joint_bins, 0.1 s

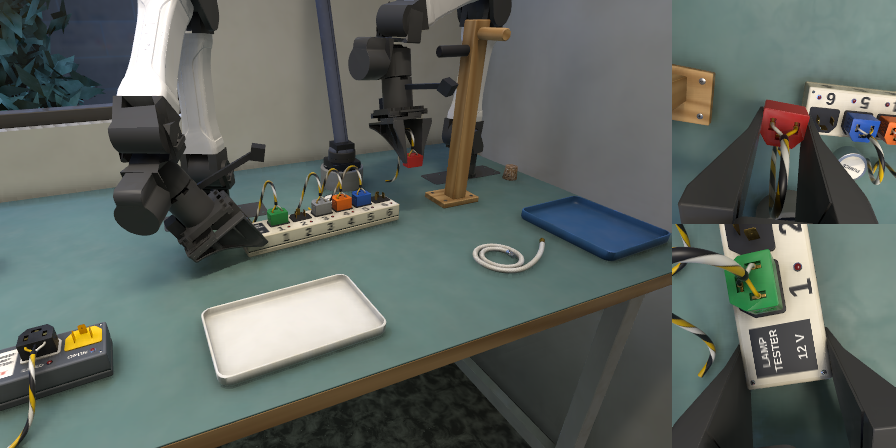R joints -26 -4 143 58 63 55, 220 -255 830, -3 52 -85, 100 9 2, 60. L joints 75 -5 112 68 103 -105, 210 54 922, 23 -1 -97, 1 -100 1, 31. Camera 847 -369 1156, -83 34 -45, 39 92 -1

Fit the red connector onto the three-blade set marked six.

139 114 138 121 123 146 169 128 128 128 128 128 128 73
